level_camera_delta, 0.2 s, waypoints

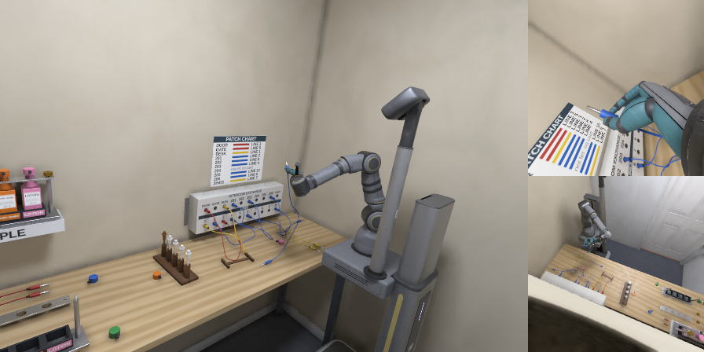R 153 330 1366, -62 -11 77, 76 17 63, 3, tips 14 28 104, 13 48 104, 6 38 52. Base. Camera 777, 3 26 96, 99 -11 0

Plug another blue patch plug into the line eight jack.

R500563542481517468497t500505499i501493498m500500501 B500500500
